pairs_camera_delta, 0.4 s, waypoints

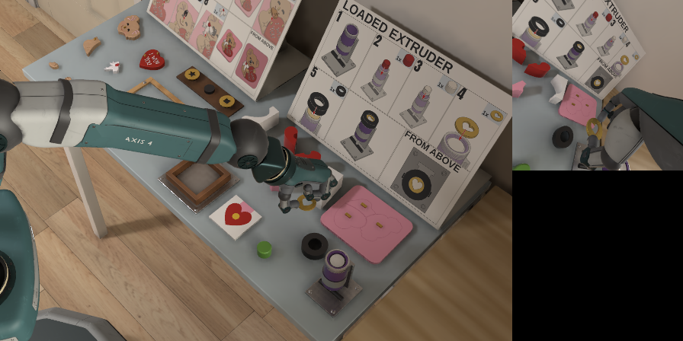R 92 62 1197, 6 71 70, 92 -31 24, 17, tips 17 24 107, 17 68 108, 6 45 65. Base. Camera 1140, 1 -60 -80

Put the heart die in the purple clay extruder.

position x=+35 y=+53 z=-54 rotation rx=-0.1 ry=+4.1 rz=+5.8 grip=-15 thumb thumb_x=+0 thumb_y=+3 thumb_z=-2 index index_x=+1 index_y=-5 index_z=-2 middle middle_x=+0 middle_y=+0 middle_z=+1 | base forward=+0 left=+0 turn_left=+0.0
